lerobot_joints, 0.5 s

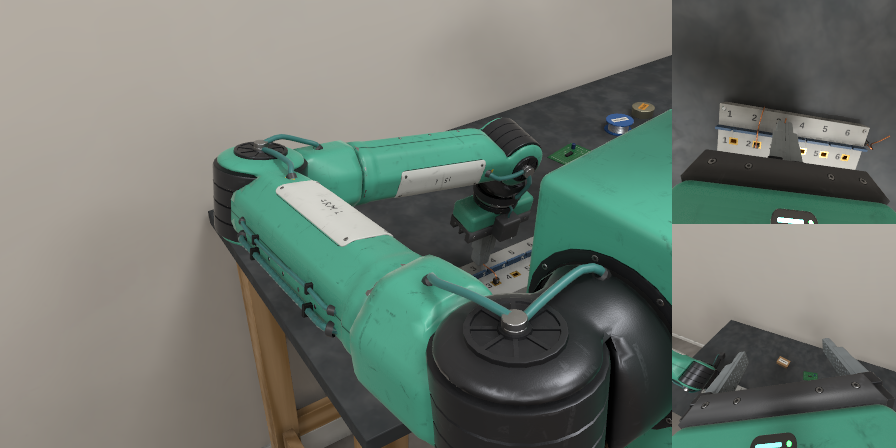R joints 31 69 29 134 -98 95 14, 441 -420 1337, 87 17 -47, 29 -93 21, 110. L joints 83 -2 -102 93 -108 79 91, 476 -154 896, 17 -1 -99, -14 -99 -1, 0. Torso joints 675. Camera -109 493 1601, 67 -44 -59, -58 -81 -6
{"right_j1.pos": 30.8, "right_j2.pos": 68.8, "right_j3.pos": 28.9, "right_j4.pos": 133.7, "right_j5.pos": -97.6, "right_j6.pos": 94.9, "right_j7.pos": 13.9, "right_grip.pos": 100, "left_j1.pos": 82.6, "left_j2.pos": -2.5, "left_j3.pos": -102.3, "left_j4.pos": 93.4, "left_j5.pos": -108.4, "left_j6.pos": 79.1, "left_j7.pos": 91.4, "left_grip.pos": 0, "t1.pos": 675.3}

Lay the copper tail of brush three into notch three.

{"right_j1.pos": 30.9, "right_j2.pos": 68.8, "right_j3.pos": 28.9, "right_j4.pos": 133.7, "right_j5.pos": -97.6, "right_j6.pos": 94.9, "right_j7.pos": 13.9, "right_grip.pos": 100, "left_j1.pos": 81.9, "left_j2.pos": -2.2, "left_j3.pos": -101.7, "left_j4.pos": 92.4, "left_j5.pos": -107.0, "left_j6.pos": 78.8, "left_j7.pos": 90.3, "left_grip.pos": 0, "t1.pos": 675.3}
